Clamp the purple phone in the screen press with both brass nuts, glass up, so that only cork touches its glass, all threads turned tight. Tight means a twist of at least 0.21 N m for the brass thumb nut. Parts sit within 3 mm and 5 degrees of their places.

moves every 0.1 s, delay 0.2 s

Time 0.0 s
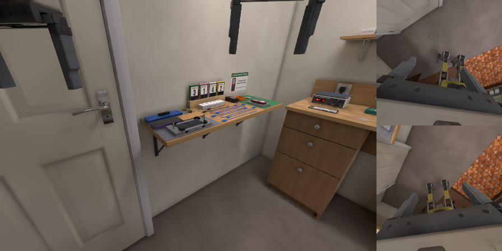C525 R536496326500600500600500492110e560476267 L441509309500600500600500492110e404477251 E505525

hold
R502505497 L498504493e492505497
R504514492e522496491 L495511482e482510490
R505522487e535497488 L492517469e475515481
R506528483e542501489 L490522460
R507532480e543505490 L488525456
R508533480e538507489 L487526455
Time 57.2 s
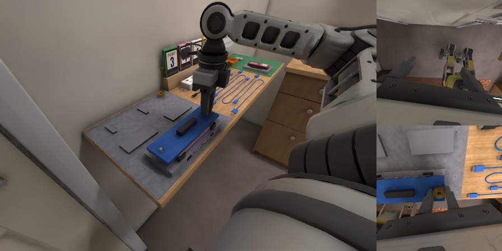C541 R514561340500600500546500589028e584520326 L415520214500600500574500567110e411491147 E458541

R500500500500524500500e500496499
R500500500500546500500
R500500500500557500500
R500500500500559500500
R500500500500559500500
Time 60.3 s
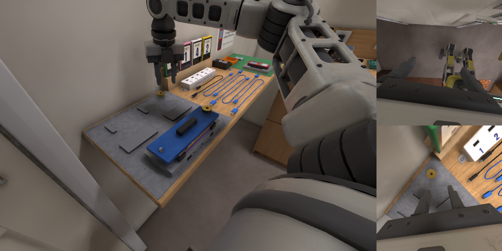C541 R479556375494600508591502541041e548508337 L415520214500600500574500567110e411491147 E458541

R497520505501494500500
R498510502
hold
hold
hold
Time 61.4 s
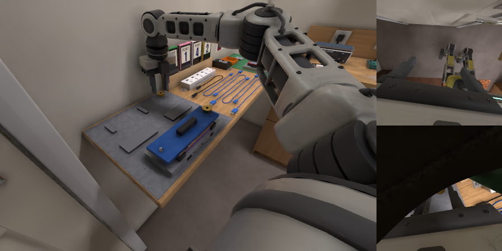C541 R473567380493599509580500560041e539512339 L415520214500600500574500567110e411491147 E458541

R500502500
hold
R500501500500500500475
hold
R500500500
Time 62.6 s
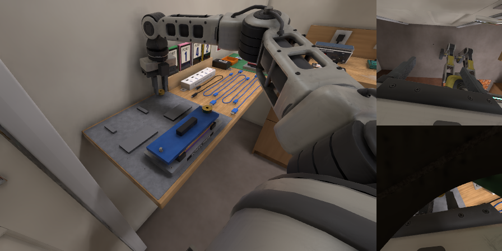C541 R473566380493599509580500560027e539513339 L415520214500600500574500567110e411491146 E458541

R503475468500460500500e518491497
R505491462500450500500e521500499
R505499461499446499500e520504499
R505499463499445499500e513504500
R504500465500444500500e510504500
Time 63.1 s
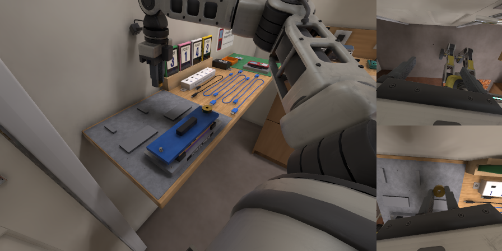C541 R475553365490599503526500597027e546508337 L415520214500600500574500567110e411491147 E458541

R504501467500444500500e508504500
R505500469500444500500e505503500
R505500469499444500500e501504501
R505500470499445500500e500504501
R505500471500445500500e498502501
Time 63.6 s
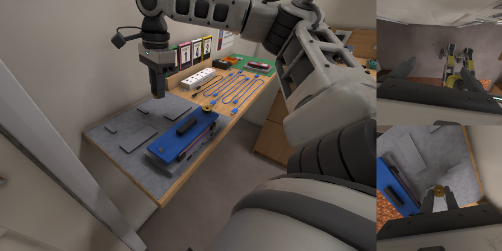C541 R477553347492599493430500571027e551510337 L415520214500600500574500567110e411491147 E458541

R505500471500444500500e496502501
R505500470500444500500e494501501
R506500470500445500500e494501501
R506499470500445500500e494500501
R506500469500444500500e492498500
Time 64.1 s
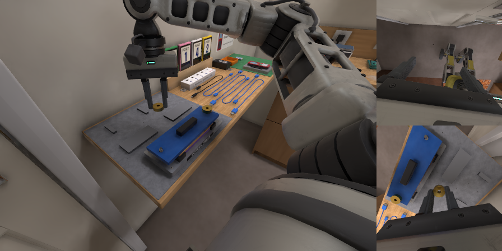C541 R480553331502599490403500476027e550511338 L415520214500600500574500567110e411491147 E458541

R505500467499444500500e490498500
R505500464499445500500e488500501
R506501462500447500500e486500501
R505505464500456500500e486500501
R504508470500468500500e488499500
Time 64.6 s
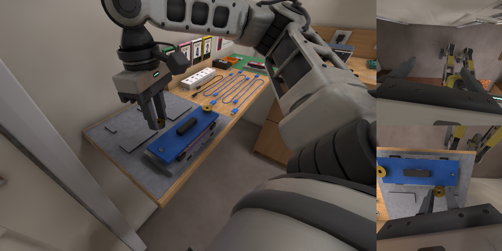C541 R483553313510599497471500404027e546511338 L415520214500600500574500567110e411491147 E458541

R502508483499483500500
R501506494499494500500
R500504499
R500503500
hold
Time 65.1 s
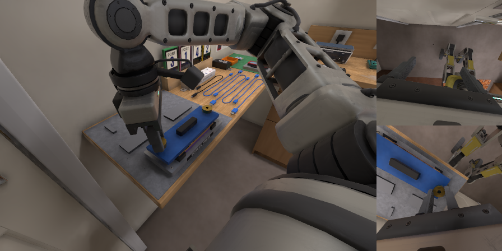C541 R485557302510599501512500401027e541511338 L415520214500600500574500567110e411491147 E458541

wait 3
R500500501
R500502501
R500504500
R500505500
hold
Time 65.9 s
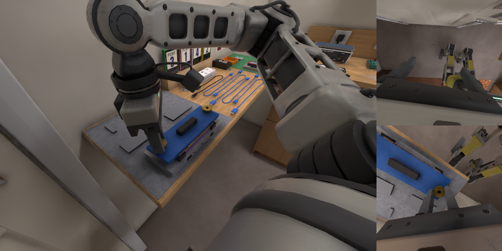C541 R485558303510599501511500401027e541512339 L415520214500600500574500567110e411491147 E458541

R500501500
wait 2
R500501500500525500500
R500501500500550500500e507497499
R500501500500560500500
R500501500500561500500e512495498
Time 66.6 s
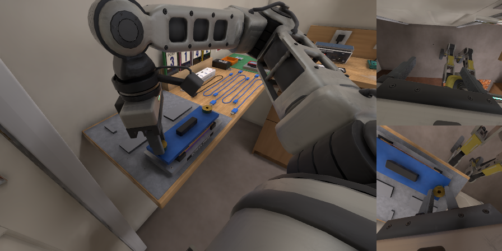C541 R485559303510599500498500400027e542512339 L415520214500600500574500567110e411491147 E458541

R500501500500561500500
R500501500500561500500e514495497
R500501500500560500500
R500501500500560500500e514494496
R500501500500560500500
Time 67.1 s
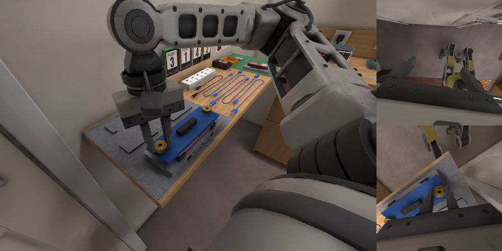C541 R485559303504599491409500458027e548510338 L415520214500600500574500567110e411491147 E458541

R500501500500560500500
R500501500500561500500e509493496
R500501500500561500500
R500501500500560500500e504490495
R500501500500560500500
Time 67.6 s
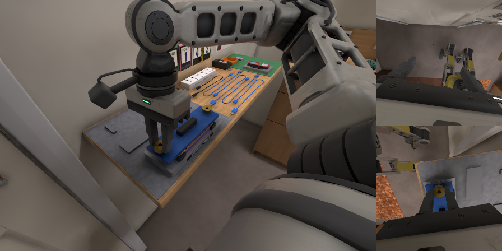C541 R485559303493599492423500564027e555507336 L415520214500600500574500567110e411491147 E458541

R500501500500561500500
R500501500500561500500e493485495
R499500500500560500500
R500500500500560500500
R500500500500560500500e489483494
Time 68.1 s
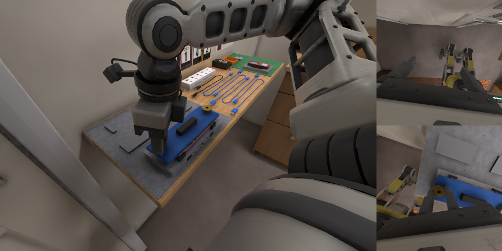C541 R485559303490599503524500597027e555501334 L415520214500600500574500567110e411491147 E458541

R500500500500561500500
R500500500500561500500e487482492
R500500500500560500500
R500500500500560500500
R500500500500561500500e490485492
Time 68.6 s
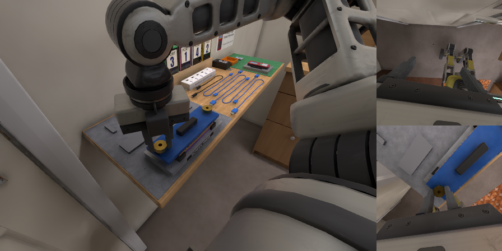C541 R485559303498599510598500521027e549492330 L415520214500600500574500567110e411491147 E458541

R500500500500561500500
R500500500500556500512e494484489
R500500500500535500500
R499500500501513500500
R500500500
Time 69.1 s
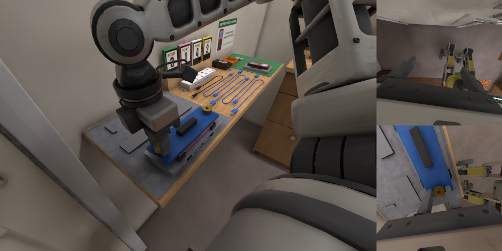C541 R485559303508599506563500422039e545484326 L415520214500600500574500567110e411491146 E458541

R500500500500500500500
hold
hold
R500501500497475500500e504506504
R500501500495450500500
R501501500494441500500
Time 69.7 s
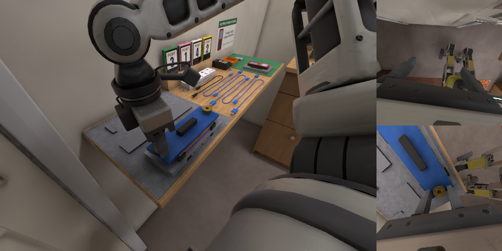C541 R485559303509599506553500415039e544483325 L415520214500600500574500567110e411491147 E458541

R500502500494441501500e508518511
R500502500495441501500
R500501500496440502500
R500501500497440502500e507515507
R500501500498440502500
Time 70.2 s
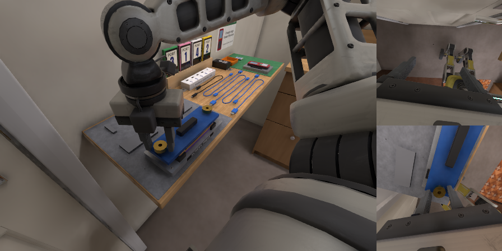C541 R485560303504600502600496501039e548492330 L415520214500600500574500567110e411491147 E458541

R500501500499440501500
R500501500499441500500e500510505
R500500500500441500500
R500500500500440500500
R500500500500440500500e499508503
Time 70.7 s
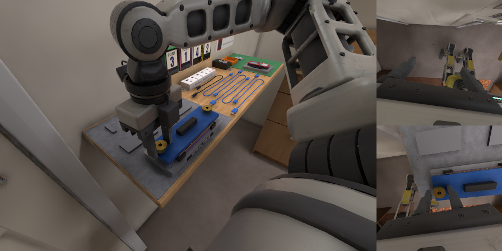C541 R485560303500600500543500590039e550499334 L415520214500600500574500567110e411491147 E458541

R500500500500441500500
R500500500500441500500
R500500500500440500500e498508503
R500500501500440500500
R500500500500440500500
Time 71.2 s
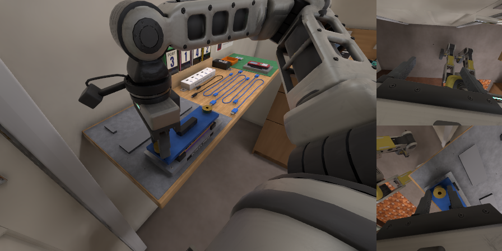C541 R485560303500600500439500579039e549504336 L415520214500600500574500567110e411491147 E458541

R500500500500441500500e498506502
R500500500500441500500
R500500500500440500500
R500501500500440500500e498507502
R500500500500441500500
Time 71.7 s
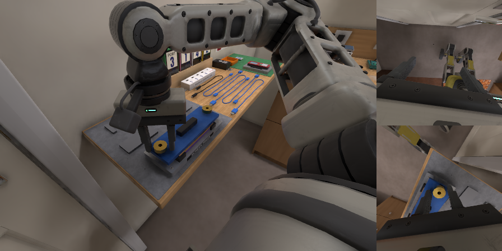C541 R485560303500600500402500481039e548508337 L415520214500600500574500567110e411491147 E458541

R500500500500441500500
R500500500500440500500e499507502
R500500500500444500478
R500500500500465500500
R500500500500487500500
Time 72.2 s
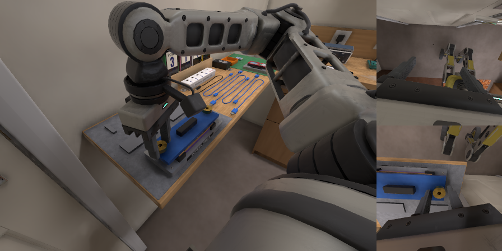C541 R485560303500600500473500404039e547513338 L415520214500600500574500567110e411491146 E458541

hold
R500500500500504500500
R500500500500525500500
R500500500500547500500e502492498
R500500500500558500500
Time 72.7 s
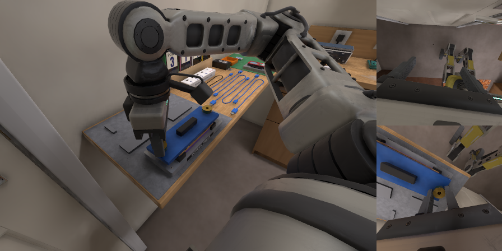C541 R485560303500600500503500400028e547514339 L415520214500600500574500567110e411491147 E458541

R500500500500559500500
R500500500500559500500e503492498
R500500500500560500500
R500500500500560500500
R500500500500560500500e502491497
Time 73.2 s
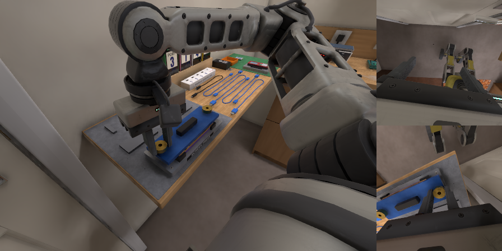C541 R485560303500600500418500443028e548510338 L415520214500600500574500567110e411491147 E458541

R500500500501560500500
R500500500501560500500
R500500500500559500500e502491497
R500500500500559500500
R500500500500560500500
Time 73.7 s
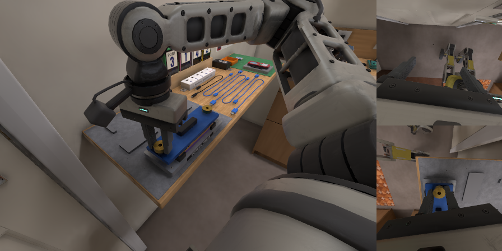C541 R485560303500600500413500549028e549506336 L415520214500600500574500567110e411491147 E458541

R500500500500560500500e502490496
R500500500500560500500
R500500500500560500500
R500500500500560500500e501491496
R500500500500559500500
